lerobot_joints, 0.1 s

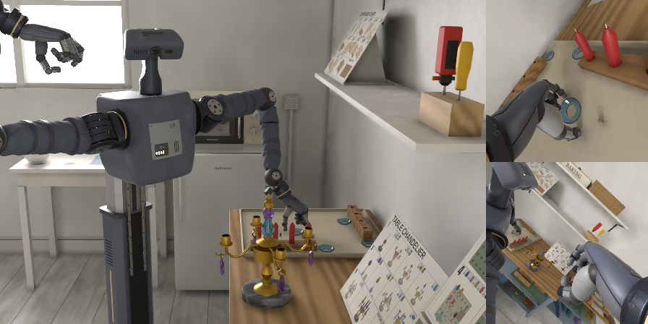R joints 123 83 -41 93 143 -113 -3, 219 -380 689, 17 30 -94, 47 81 34, 13, tips 18 27 107, 18 67 108, 6 43 74, -10 40 66, -22 39 60. L joints 37 98 -107 112 -32 -30 134, 261 515 24, 0 0 -100, -95 -33 0, 49, tips 15 -3 124, 15 -91 126, 6 -44 74, -10 -40 66, -21 -39 60. Torso joints 747. Base. Camera 1444 -1076 829, -65 71 -26, 73 68 1
{"right_j1.pos": 122.8, "right_j2.pos": 82.8, "right_j3.pos": -40.8, "right_j4.pos": 92.7, "right_j5.pos": 142.5, "right_j6.pos": -112.9, "right_j7.pos": -2.7, "right_grip.pos": 14, "right_thumb_x.pos": 17.5, "right_thumb_y.pos": 26.8, "right_thumb_z.pos": 106.6, "right_index_x.pos": 17.6, "right_index_y.pos": 66.8, "right_index_z.pos": 107.9, "right_middle_x.pos": 6.2, "right_middle_y.pos": 43.4, "right_middle_z.pos": 74.1, "right_ring_x.pos": -10.2, "right_ring_y.pos": 40.2, "right_ring_z.pos": 66.4, "right_little_x.pos": -21.7, "right_little_y.pos": 39.4, "right_little_z.pos": 59.9, "left_j1.pos": 37.0, "left_j2.pos": 97.8, "left_j3.pos": -107.0, "left_j4.pos": 112.3, "left_j5.pos": -32.0, "left_j6.pos": -30.1, "left_j7.pos": 134.4, "left_grip.pos": 51, "left_thumb_x.pos": 15.2, "left_thumb_y.pos": -3.2, "left_thumb_z.pos": 124.3, "left_index_x.pos": 15.2, "left_index_y.pos": -90.6, "left_index_z.pos": 125.6, "left_middle_x.pos": 6.1, "left_middle_y.pos": -43.7, "left_middle_z.pos": 74.1, "left_ring_x.pos": -9.8, "left_ring_y.pos": -40.0, "left_ring_z.pos": 66.3, "left_little_x.pos": -21.4, "left_little_y.pos": -39.1, "left_little_z.pos": 59.9, "t1.pos": 747.4, "forward.pos": 0.0, "left.pos": 0.0, "turn_left.pos": 0.0}

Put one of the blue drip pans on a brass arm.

{"right_j1.pos": 122.8, "right_j2.pos": 82.8, "right_j3.pos": -40.8, "right_j4.pos": 92.8, "right_j5.pos": 142.5, "right_j6.pos": -112.9, "right_j7.pos": -2.6, "right_grip.pos": 14, "right_thumb_x.pos": 17.5, "right_thumb_y.pos": 26.7, "right_thumb_z.pos": 106.8, "right_index_x.pos": 17.6, "right_index_y.pos": 66.7, "right_index_z.pos": 107.8, "right_middle_x.pos": 6.2, "right_middle_y.pos": 43.4, "right_middle_z.pos": 74.3, "right_ring_x.pos": -10.2, "right_ring_y.pos": 40.2, "right_ring_z.pos": 66.0, "right_little_x.pos": -21.4, "right_little_y.pos": 39.4, "right_little_z.pos": 60.0, "left_j1.pos": 37.0, "left_j2.pos": 97.7, "left_j3.pos": -106.9, "left_j4.pos": 112.2, "left_j5.pos": -31.9, "left_j6.pos": -30.0, "left_j7.pos": 134.4, "left_grip.pos": 50, "left_thumb_x.pos": 15.1, "left_thumb_y.pos": -5.6, "left_thumb_z.pos": 124.3, "left_index_x.pos": 15.2, "left_index_y.pos": -87.2, "left_index_z.pos": 125.6, "left_middle_x.pos": 6.1, "left_middle_y.pos": -43.7, "left_middle_z.pos": 74.2, "left_ring_x.pos": -10.2, "left_ring_y.pos": -40.4, "left_ring_z.pos": 65.8, "left_little_x.pos": -21.3, "left_little_y.pos": -38.6, "left_little_z.pos": 59.5, "t1.pos": 747.4, "forward.pos": 0.0, "left.pos": 0.0, "turn_left.pos": 0.0}
